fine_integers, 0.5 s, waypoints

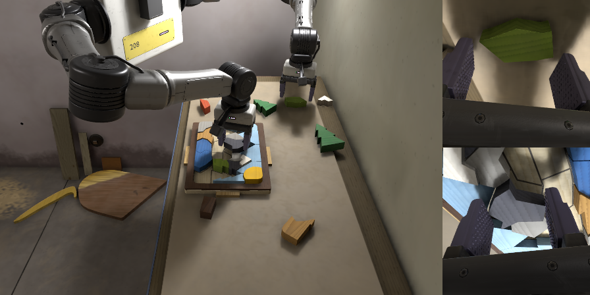R 468 -100 66, 0 0 -100, -94 -35 0, 55. L 471 245 48, 1 0 -100, -94 -34 -1, 80. Base. Camera 915 -758 653, -47 64 -61, 80 60 0
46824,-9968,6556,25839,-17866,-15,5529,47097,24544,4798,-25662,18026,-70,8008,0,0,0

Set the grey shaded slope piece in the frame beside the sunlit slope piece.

46752,-10023,5395,25832,-17864,-21,4913,47132,24467,4271,-25673,18009,-85,8008,10,1,4
